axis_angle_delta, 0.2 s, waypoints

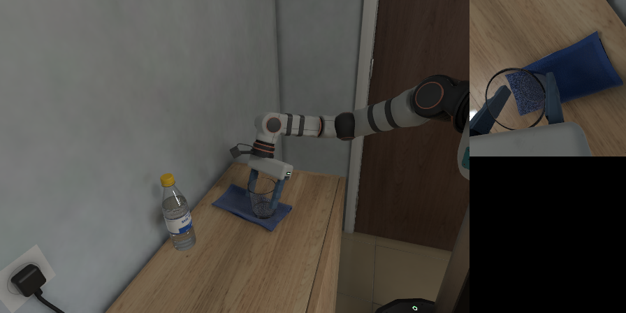R 501 -358 61, 46 20 -87, 40 -91 0, 79. Camera 720 280 556, -24 -84 -48, -93 34 -12

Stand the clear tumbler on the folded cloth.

position: -0.1 0.0 -0.1; rotation: 0.81 0.56 -0.16 0.2; gripper: 7.0
